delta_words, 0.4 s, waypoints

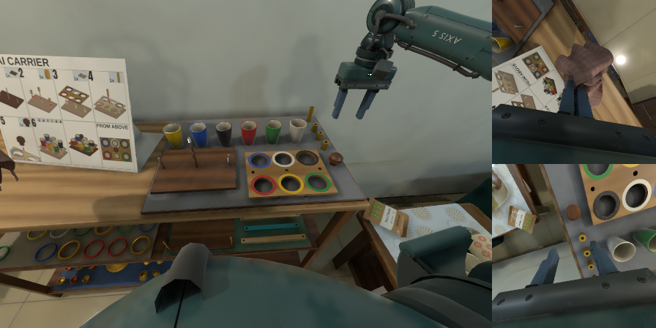R 276 261 444, -1 100 -6, -100 -1 1, 55. L -448 162 211, 7 97 23, -73 21 -65, 3. Base. Head -14 46. Camera 1211, 0 72 70, 100 0 0

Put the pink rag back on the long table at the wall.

R left 19 down 85 away 15 tipnear 11 cw 10 tipleft 1 close 17 L left 13 down 115 away 81 tipnear 13 ccw 1 tipleft 4 close 3 B500500500 E500500
